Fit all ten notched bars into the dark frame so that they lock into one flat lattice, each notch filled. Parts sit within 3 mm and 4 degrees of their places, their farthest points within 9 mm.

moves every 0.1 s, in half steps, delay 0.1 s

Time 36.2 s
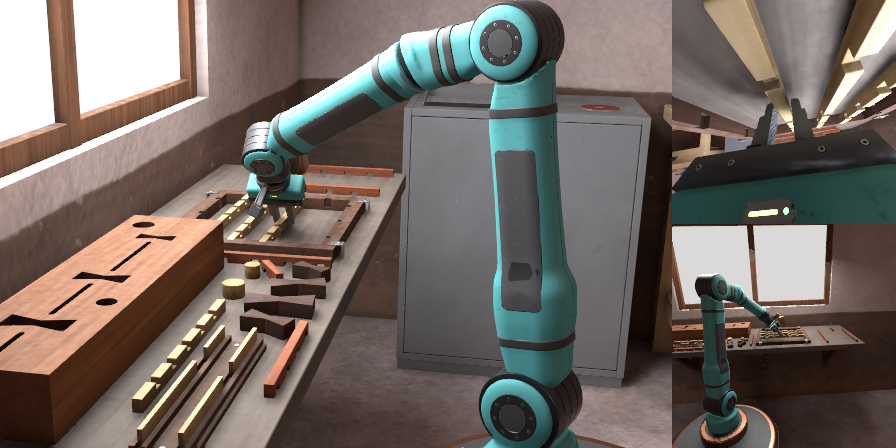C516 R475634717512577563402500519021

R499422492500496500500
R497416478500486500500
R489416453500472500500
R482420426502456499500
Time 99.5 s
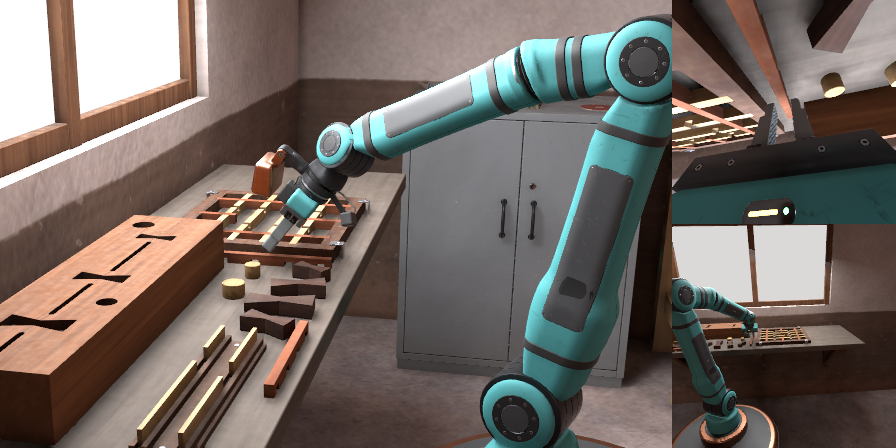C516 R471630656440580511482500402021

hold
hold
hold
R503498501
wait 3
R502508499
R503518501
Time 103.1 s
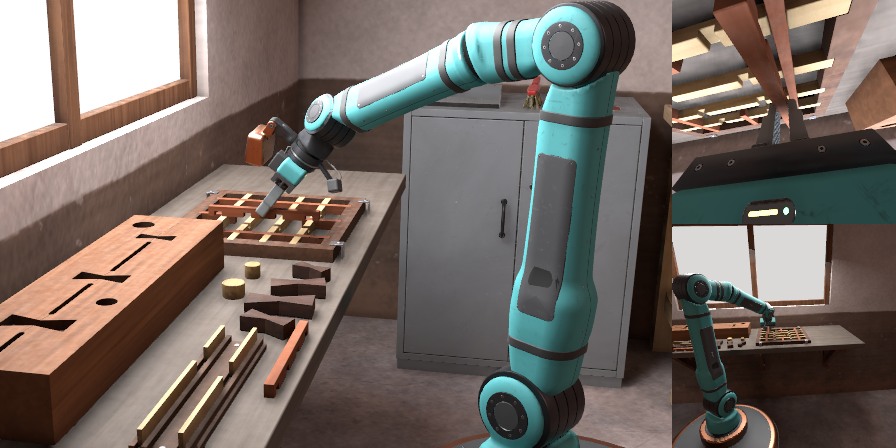C516 R465623690441580511482500402013

R494520552503502501500
R497518530
R500512513
R501506502
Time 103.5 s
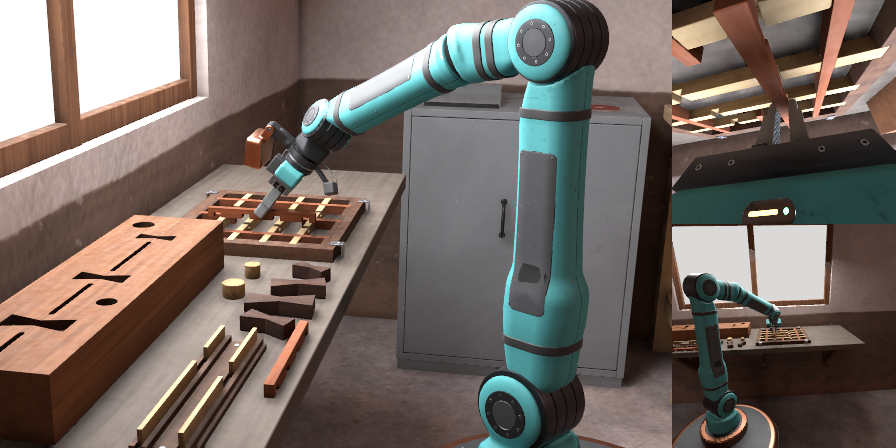C516 R463628702441580512481501402013

hold
R501500497
hold
hold
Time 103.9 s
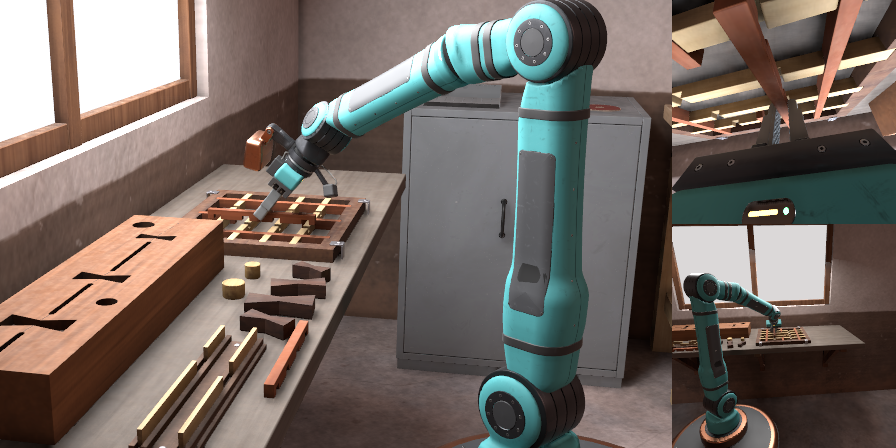C516 R463629702441580512481501402013

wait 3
R501496497
hold
hold
R501496497
hold
hold
R501500497
R501504497
R501510497
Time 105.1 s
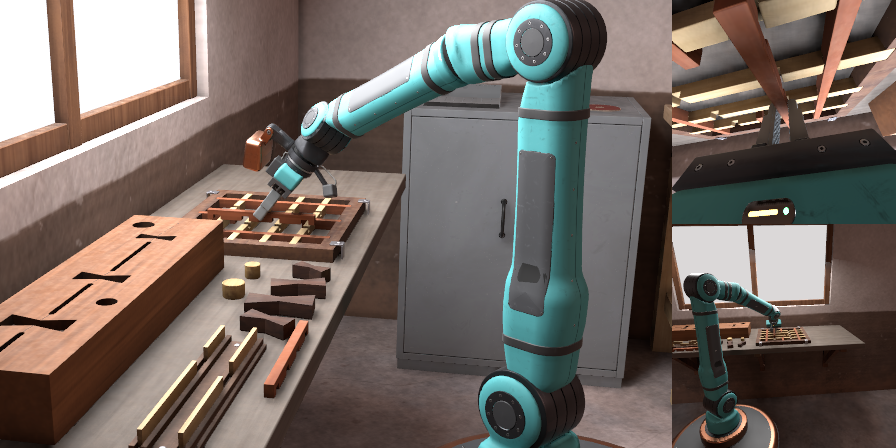C516 R463629702441580512481501402013

R502514499
R502516499
R502514499
R501508497
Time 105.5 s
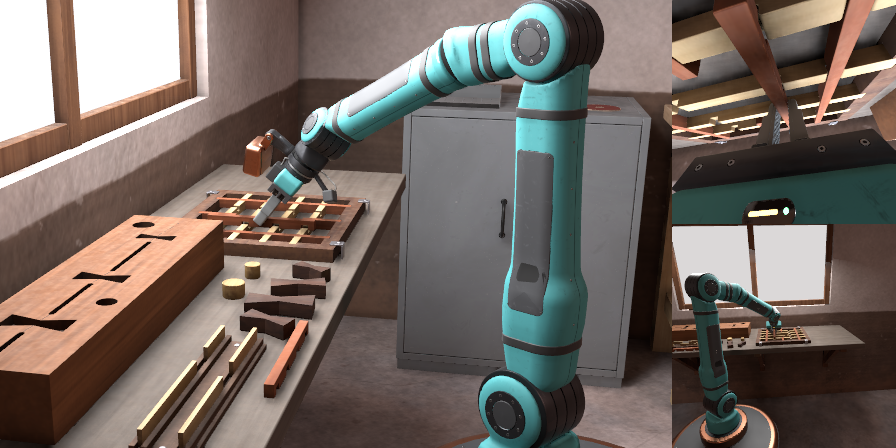C516 R463632702441580512481501402013

R503502497500500500500
R504504499
R501508497
R499514498
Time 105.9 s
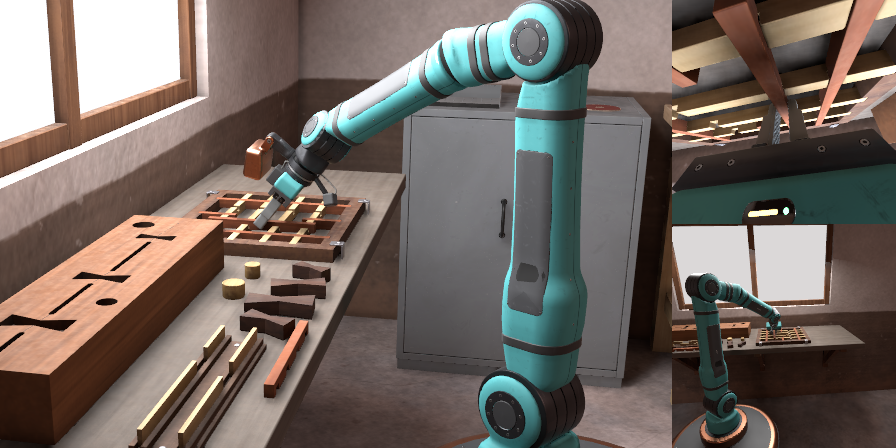C516 R463633702441580512481501402013

R499514498
R499510498
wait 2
R499502498
hold
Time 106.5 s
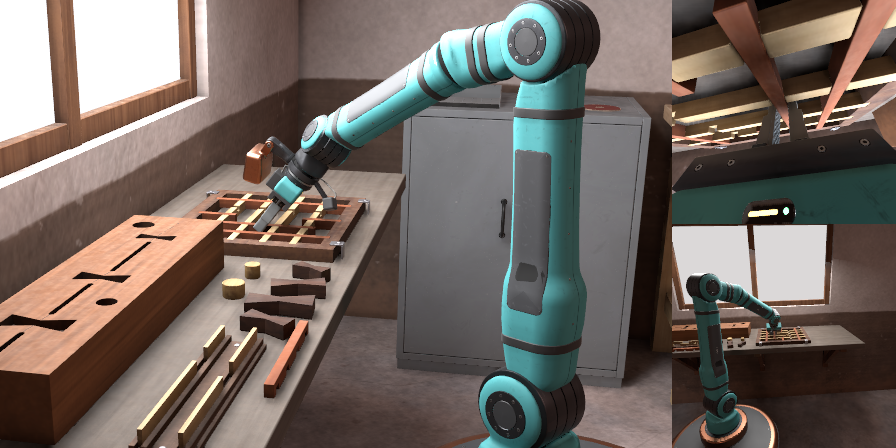C516 R463635702441580512481501402013

hold
R499502498500500500510
R499502498500500500508
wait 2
R504490499
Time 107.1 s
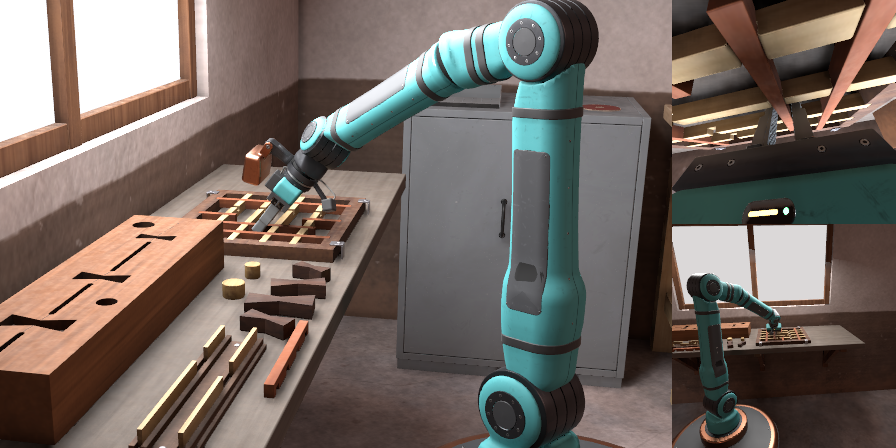C516 R462636702441580512481500402021

R504478499
R503460491500498500500
R505442475500492500500
R506432448500484500500
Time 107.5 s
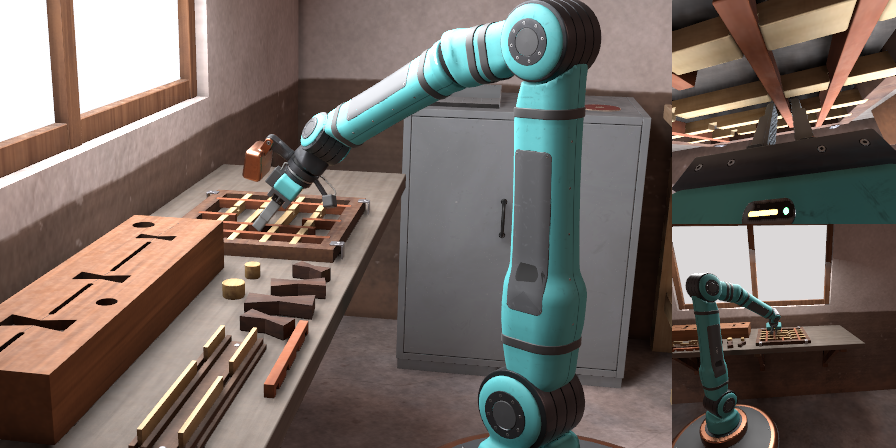C516 R463633701441580512481501402021

R510432417500476500500
R514444392500470500500
R517460379500466500500
R517478371500462500500
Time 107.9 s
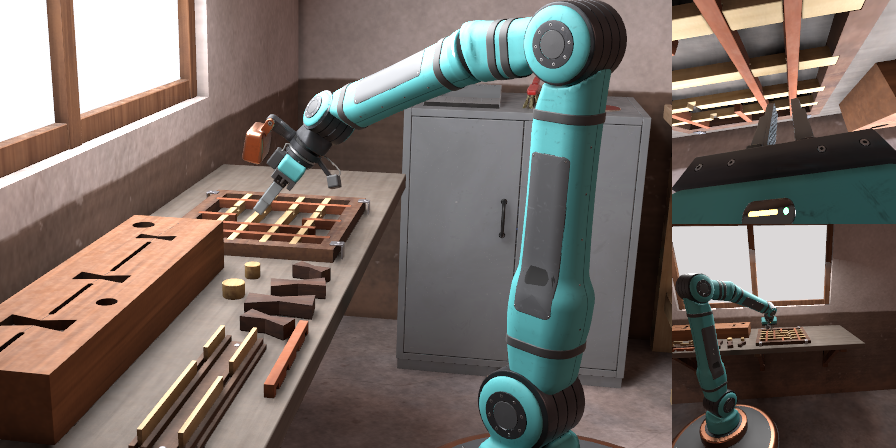C516 R464621689440580504495501400021

R516488369498462500500
R517496367498462500500
R517498368498462500500
R519498367498462500500
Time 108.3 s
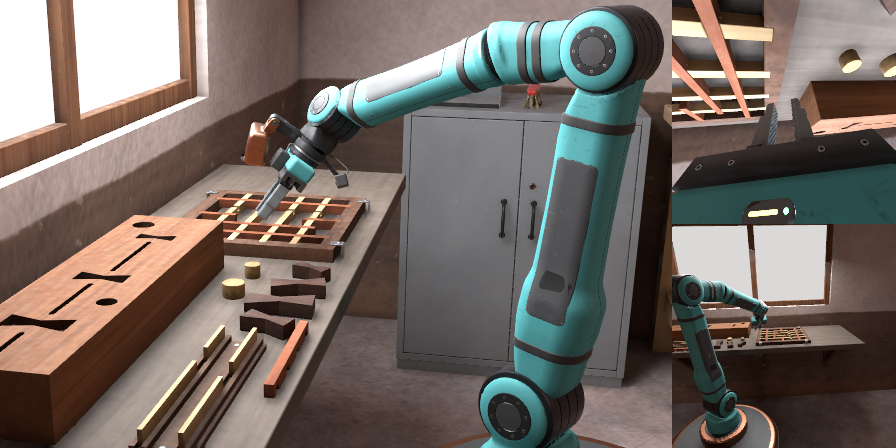C516 R467619665441580490518501402021

R519498367498462500500
R519500367498462500500
R519498369498462500500
R519500368498462499500
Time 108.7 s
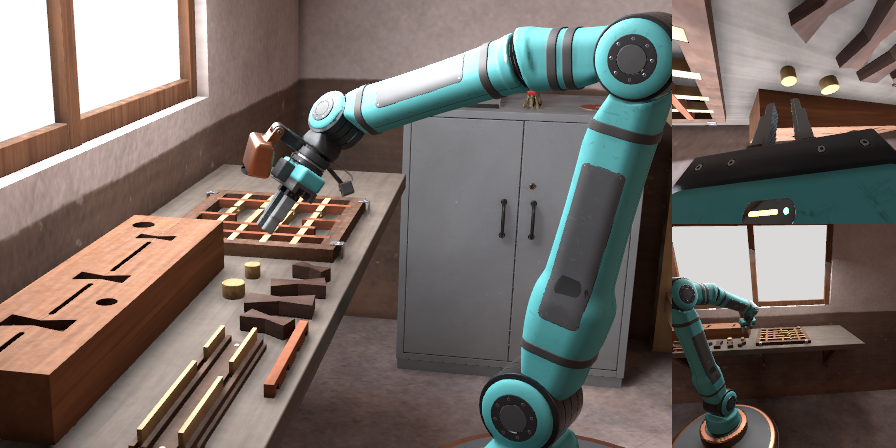C516 R470619640445580476541501409021

R521498369497462501500
R520498369497462501500
R522498370497462501500
R521500369498462499500
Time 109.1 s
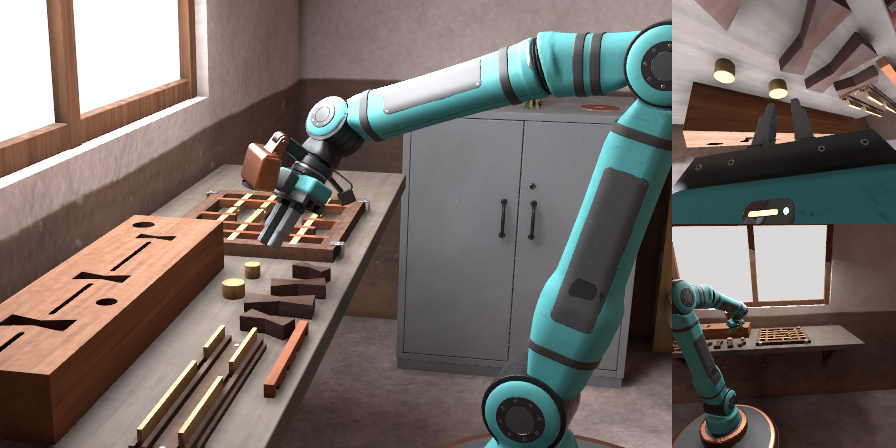C516 R473619616452580464561501421021

R522500370500462500500
R521498370498462499500
R522498371497462500500
R522498371497462500500
